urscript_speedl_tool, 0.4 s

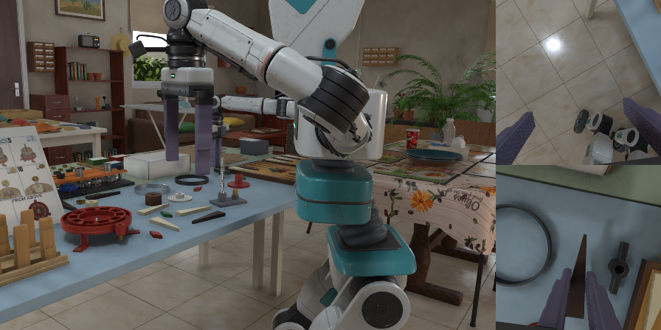R -129 367 1833, -1 100 0, 58 0 82, 21. L -108 155 796, 0 100 0, -51 0 86, 128. Base. Camera 427, 1 20 98, 100 -3 0

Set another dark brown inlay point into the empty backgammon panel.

speedl(in_tool([-0.127, 0.116, -0.077, 0.00, 0.00, 0.03]), a=5) # right
rq_move(232) # right
speedl(in_tool([0.000, 0.000, 0.000, 0.00, 0.00, 0.00]), a=5) # left
rq_move(0) # left
set_base([0.000, 0.000, 0.000])
